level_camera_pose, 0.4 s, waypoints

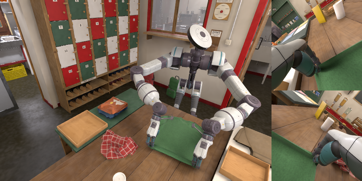R 125 859 732, -7 99 -11, -51 -13 -85, 0, tips 21 46 154, 32 63 155, 6 62 154. L 381 858 581, -7 99 -11, 50 13 85, 0, tips 20 -45 153, 30 -63 155, 6 -62 153. Base. Camera 902, 1 51 86, 100 -2 0
R531715433493599489449487415000t500500500i500500500m500500500 L595715395493599489550513585000t500500500i500500500m500500500 B500500500

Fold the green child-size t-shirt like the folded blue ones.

R531718432493599488449486415000t503523492i497485494m500495498 L595718394493599488550513585000t503480493i499513496m500503498
